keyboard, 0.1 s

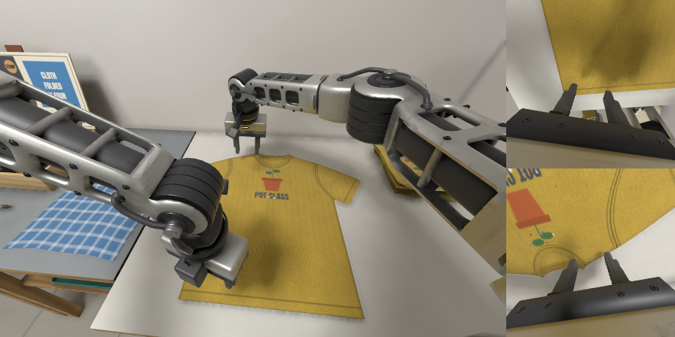R -18 381 496, 1 99 13, -100 -1 9, 49. L -66 367 130, 0 100 0, 92 0 -39, 49. Base. Head -12 43. Camera 1229, 0 68 73, 100 0 0

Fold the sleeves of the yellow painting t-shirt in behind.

R> a1 f5 L> d2 f8 s3 q4
